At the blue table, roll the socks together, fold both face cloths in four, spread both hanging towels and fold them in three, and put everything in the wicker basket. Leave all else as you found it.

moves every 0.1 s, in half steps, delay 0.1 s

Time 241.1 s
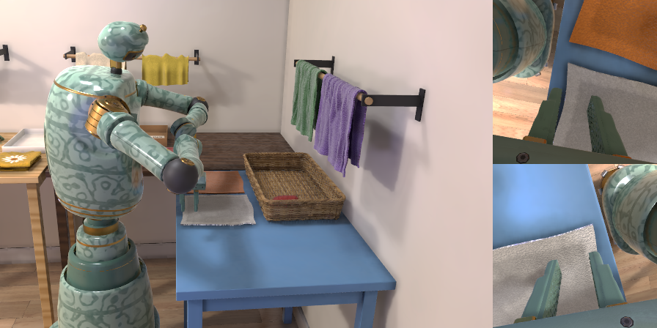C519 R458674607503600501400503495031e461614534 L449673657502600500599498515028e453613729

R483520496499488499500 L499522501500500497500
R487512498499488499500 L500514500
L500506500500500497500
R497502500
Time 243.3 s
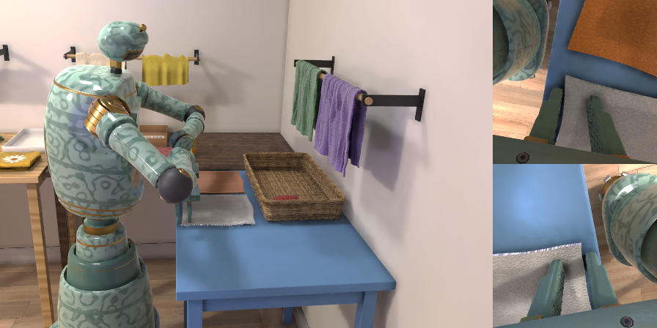C519 R454684606504600501401504485026e458621534 L449683657505600501599495515028e449621728

hold
hold
R500500500 L499502501
R500502500
R499504501 L500504500
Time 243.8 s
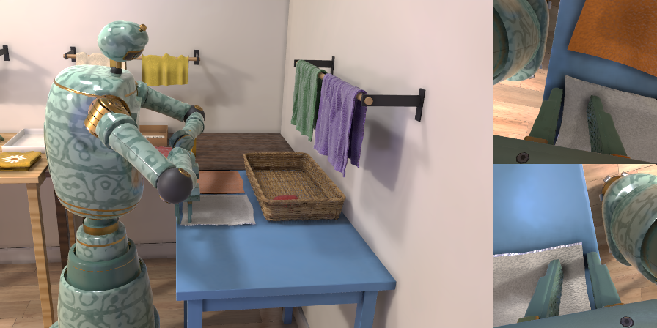C519 R454684606504600501401504485028e458621534 L449684657505600501599495515028e449621728

R499504501 L500504500
R500504500500500500494 L500504500500500500493
R503504500 L503504500
R504504502500500500492 L503504500500500500496
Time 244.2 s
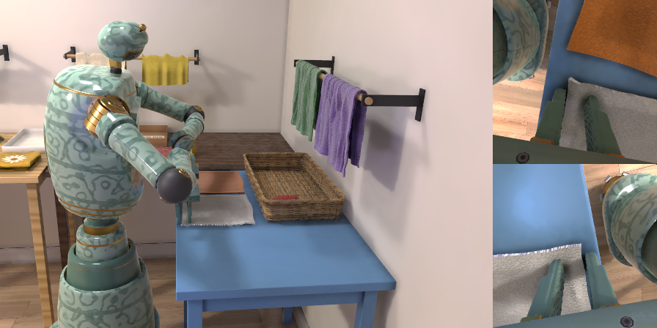C519 R454684606505600501401505485022e457621534 L449684657505600501599494515021e449621728

R504504502 L504504502
R503502500500500500496 L504504502500500503494
R506502500
R506504500500500500496 L504504502500500500497
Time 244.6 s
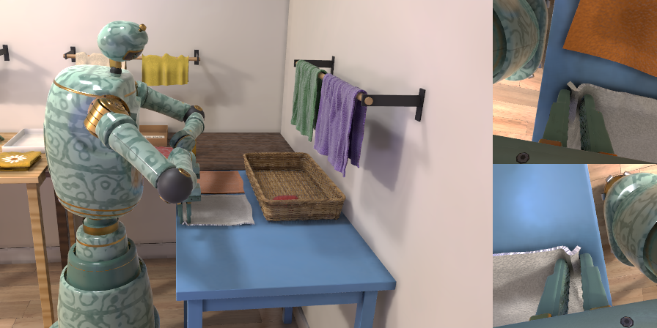C519 R455684606505600501401505485013e458621534 L450684657505600501599495515012e449621729

R506504500
R506504500500500500497 L504504502500500500497
R506502500 L507504502
R506502500 L507504502
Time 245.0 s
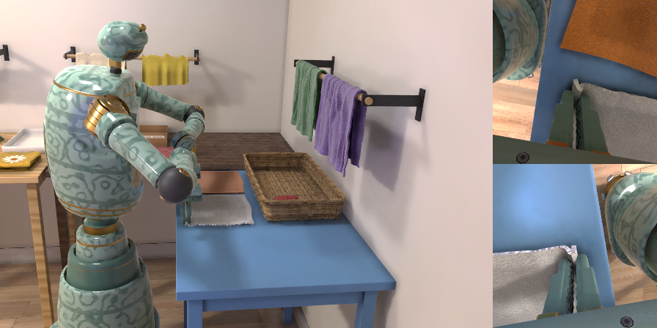C519 R456684607505600501401505485005e458621534 L451684657505600500599495515006e449621729

R506504500 L507504502
L505504503
R503502500 L504504502501500501490
hold
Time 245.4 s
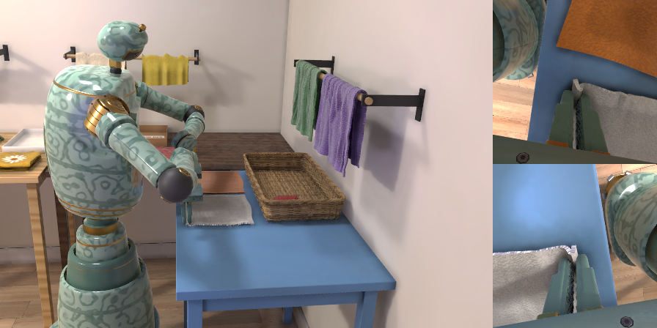C519 R457684607505600501401505485005e458620534 L452684658505600500599495515005e449621729

R503504500
hold
hold
L503502503
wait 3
R500498500500500506500 L500498500500500503500
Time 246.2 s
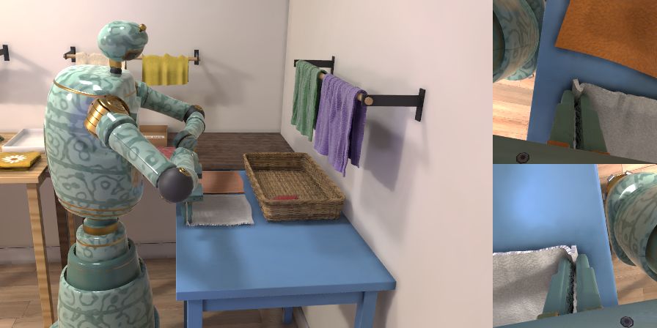C519 R457684607505600501401505485005e458620534 L452684658505600501599495515005e449621729

R499490499498500510500 L499490501498500507500
R497478500498500510500 L497478500498498510500
R496468501498498510500 L496468498499500511500
R494460500499498511500 L494462500499500511500
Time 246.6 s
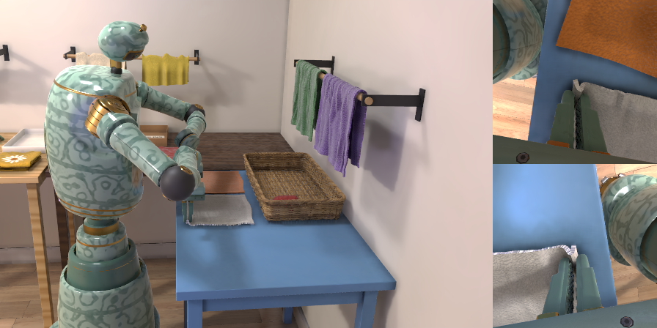C519 R457682607500600500401500485005e459619535 L452682658501600500599500516005e449619730

R497458497499500511500 L494460500499500511500
R497456497498500510500 L494458500499500511500
R496460498496500511500 L494458500499500511500
R494460500498500513500 L494460500499500511500
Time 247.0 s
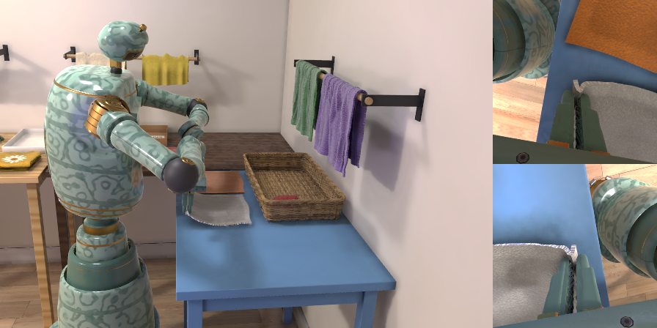C519 R456672606492600499402492484005e462611535 L450672657492600499598508515005e452611730

R494460500498500513500 L493460498499500511500
R492458499498500510500 L490458498499500511500
R490456498498500510500 L489456499499500511500
R487452498498500513500 L487454501499500511500e504476504
